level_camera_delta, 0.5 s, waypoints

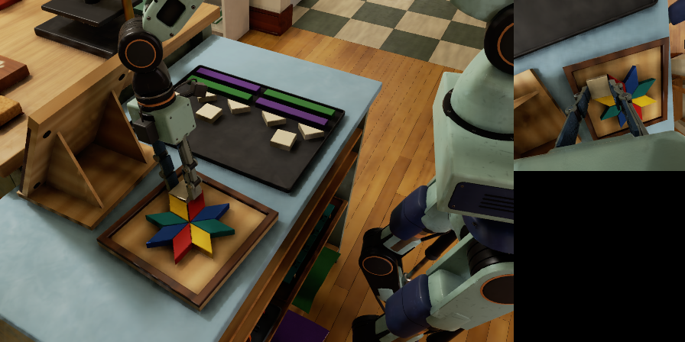R -142 640 626, 13 99 -9, 82 -15 -55, 44. Base. Camera 689, 0 70 72, 100 0 0

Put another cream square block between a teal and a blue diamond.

R500500500500500500515
